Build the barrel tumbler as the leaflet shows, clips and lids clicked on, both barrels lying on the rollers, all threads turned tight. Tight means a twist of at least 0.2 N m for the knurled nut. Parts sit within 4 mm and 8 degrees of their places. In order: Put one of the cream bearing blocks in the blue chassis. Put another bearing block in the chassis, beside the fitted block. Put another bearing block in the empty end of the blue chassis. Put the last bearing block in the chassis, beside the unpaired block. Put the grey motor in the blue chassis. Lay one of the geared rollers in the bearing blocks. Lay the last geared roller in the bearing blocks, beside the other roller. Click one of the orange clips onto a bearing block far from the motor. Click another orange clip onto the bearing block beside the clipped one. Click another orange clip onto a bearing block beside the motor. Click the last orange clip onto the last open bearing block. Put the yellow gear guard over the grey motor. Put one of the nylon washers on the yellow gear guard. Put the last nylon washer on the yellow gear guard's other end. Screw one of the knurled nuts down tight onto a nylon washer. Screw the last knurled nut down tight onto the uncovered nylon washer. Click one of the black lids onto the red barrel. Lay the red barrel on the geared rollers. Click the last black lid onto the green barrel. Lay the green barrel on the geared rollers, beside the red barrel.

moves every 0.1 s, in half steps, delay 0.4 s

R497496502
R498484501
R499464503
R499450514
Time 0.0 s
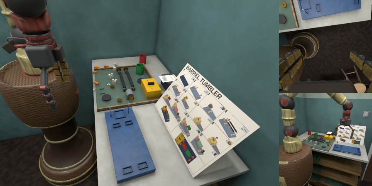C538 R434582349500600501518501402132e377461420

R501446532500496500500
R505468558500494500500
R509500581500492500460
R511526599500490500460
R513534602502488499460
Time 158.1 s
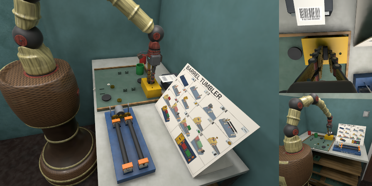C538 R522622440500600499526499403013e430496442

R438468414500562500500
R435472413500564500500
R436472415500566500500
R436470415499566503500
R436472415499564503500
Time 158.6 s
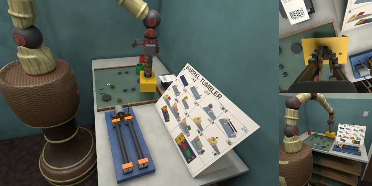C538 R512606427501600500491500400013e417486436

R436472415498564501500
R436472415498564501500
R435472416500564500500
R437476419500562500500
R448490433498550501500
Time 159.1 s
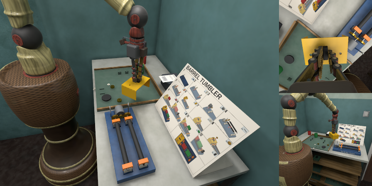C538 R495600404501600500437501422013e405479429

R464510452499536503500
R481524476498520501500
R493528492
R497518502
R497504502500500500500
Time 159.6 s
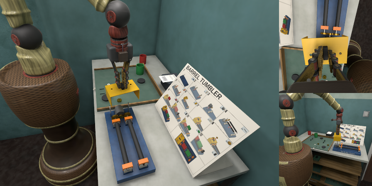C538 R480596384501600500407501464013e397476423

hold
hold
R498512501
R498530504498500501500
R498550504
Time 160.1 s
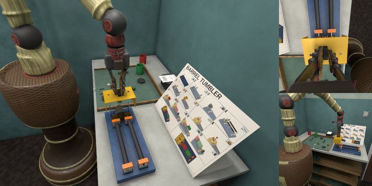C538 R479601381500600500405500470013e398478422

R497556502
R497552502
R497538502
R497524502
R497518502
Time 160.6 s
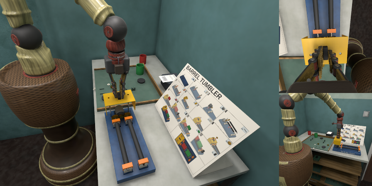C538 R479609382499600499405499470013e403481421

R497516502
R497518502
R496520500
R497516499
R497508502
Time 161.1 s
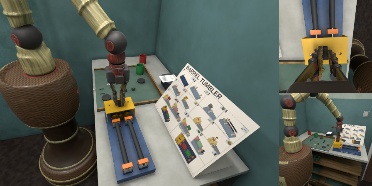C538 R479618382499600499405499470013e406484419

hold
hold
R497506502500500500510
R497506502500500500508e497514502
Re497514502
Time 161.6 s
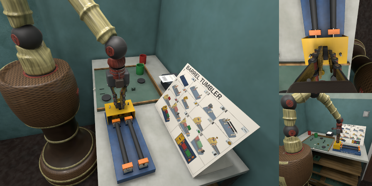C538 R479622382500600499405500470013e407486418

hold
hold
hold
hold
hold
hold
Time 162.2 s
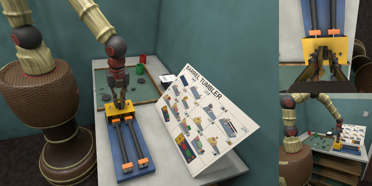C538 R479622382500600499405500470016e407487419

hold
R496480500
R495458503
R494436513499498498500
R486436532499494498507
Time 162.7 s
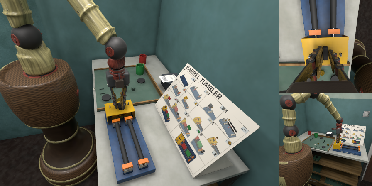C538 R479622382500600499405500470020e407487419

R476458561500490500500
R469490587498488501500
R464514599498486501500
R463520602500484500500
R463522602502484499500
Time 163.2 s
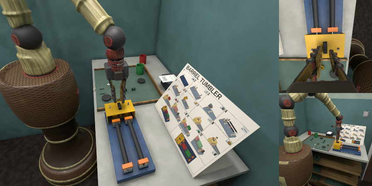C538 R477611386501600499406500467021e399480424

R463522602502484499500
R461524601500486500500
R462522600500486500500
R463522602502484499500
R463524602503484501500
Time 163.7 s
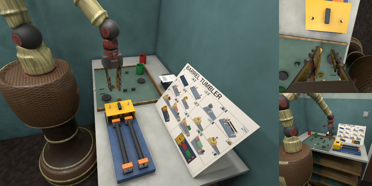C538 R469615411501600497411500455028e391477435

R463524602503484501500
R464524599502484499500
R467530585502486499500
R473534568503490501500
R483538541503494501500
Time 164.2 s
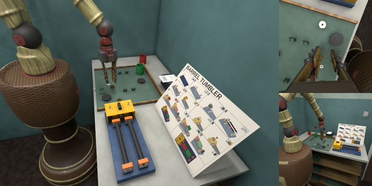C538 R459622438501600496418499443028e386477443

R493534519
R498520504
hold
hold
hold
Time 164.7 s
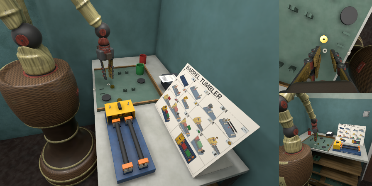C538 R453631456502600495424499435028e389480448

hold
hold
R501498497
hold
R500498496
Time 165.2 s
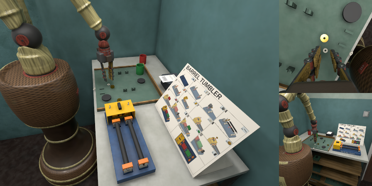C538 R453633456502600496424499435028e389480448

hold
hold
hold
R497516499
R497536502499500503500
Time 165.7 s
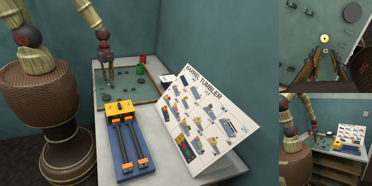C538 R453633456502600497424499435028e389480448

R496544500
R500540500498500501500
R497532499
R496524498
R495516496500500500486
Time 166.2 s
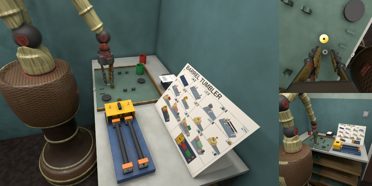C538 R453639456501600496424498435028e395484449

hold
hold
hold
hold
hold
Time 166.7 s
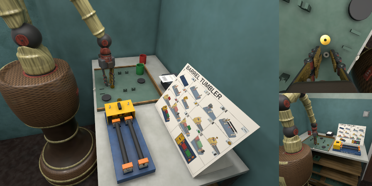C538 R453643457501600497424499435028e398486450

hold
hold
R490514492496500500496
hold
hold
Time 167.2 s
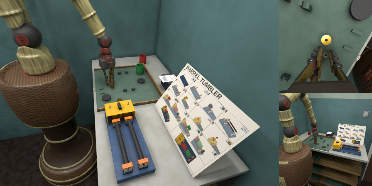C538 R454643457501600497424499435017e398486450

hold
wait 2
R490492492
R490468492
R497432490
R499406487
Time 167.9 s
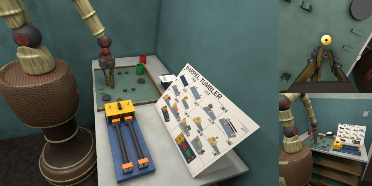C538 R454643457502600498424500435017e398486450

R504402467501498502500
R510412443
R518432419501496502500
R521452403498496501500
R520468394498496501500
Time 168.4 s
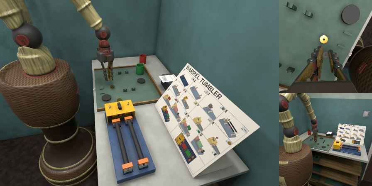C538 R453627453502600496424499435017e386477447

R519474393497496499500
R519476393497494499500
R519476393497494499500
R521476392
R520478390497496499500
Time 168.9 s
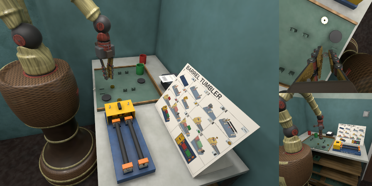C538 R459615429501600497427499432017e383474440

R521476392499494498500
R519476393499494498500
R520482394
R519490400497496499500
R513512422
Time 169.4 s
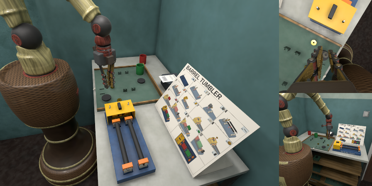C538 R464610402502600498430500429017e387474432

R507534449497498499500
R502542476497498499500
R500534493
R497518499
R498504501
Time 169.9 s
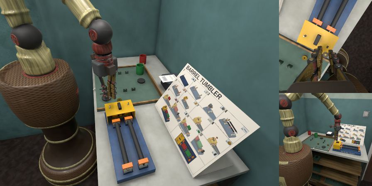C538 R469612380502600498432500427017e395478422

hold
hold
hold
hold
R496496505
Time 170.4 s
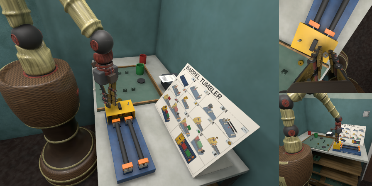C538 R469617378503600497433500426017e398480420

hold
hold
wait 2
R498504501
R498510501
R498514501
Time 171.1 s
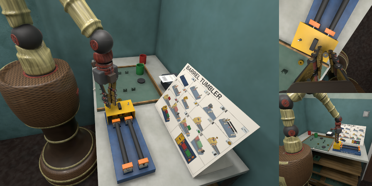C538 R469617379503600497433500426017e397480421

R498512501
R497516502
R496522500
R496514500
R496502500500500500500
Re496520505
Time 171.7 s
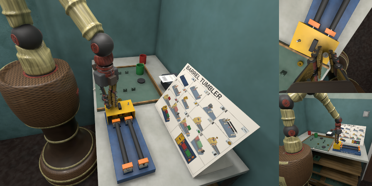C538 R469619379503600497433500426017e399481420

hold
Re498516501
hold
hold
R496500500500500500510
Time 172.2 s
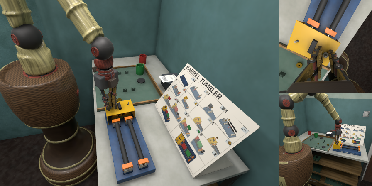C538 R469622379503600498432500426017e400483419

R496500500500500500509
hold
hold
hold
hold
hold
